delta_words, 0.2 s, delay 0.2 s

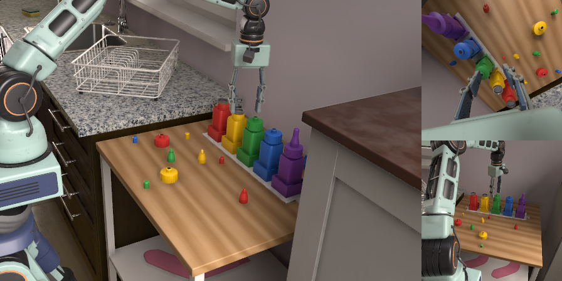R 123 505 1209, 1 100 0, -99 1 -13, 60. Base. Camera 700, 2 46 89, 100 -5 0

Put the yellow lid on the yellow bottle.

R left 84 down 27 near 39 ccw 37 open 5 B500500500
